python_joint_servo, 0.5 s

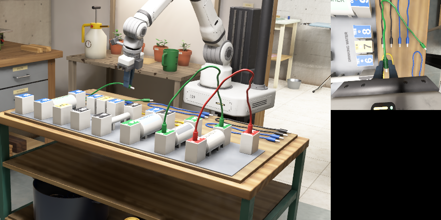R joints -2 31 95 -14 60 -94, 599 -32 999, -9 -21 -97, -97 -22 14, 13. Torso joints 512. Base. Camera 1876 1263 1424, -73 -63 -28, -66 75 6
arm.servo_j([-0.029, 0.543, 1.661, -0.246, 1.053, -1.640])
arm.gripper.move(0.013)
torso.move(0.512)
base.move(0.000, 0.000, 0.000)

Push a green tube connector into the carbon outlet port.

arm.servo_j([-0.319, 0.657, 1.487, -0.569, 1.210, -1.347])
arm.gripper.move(0.000)
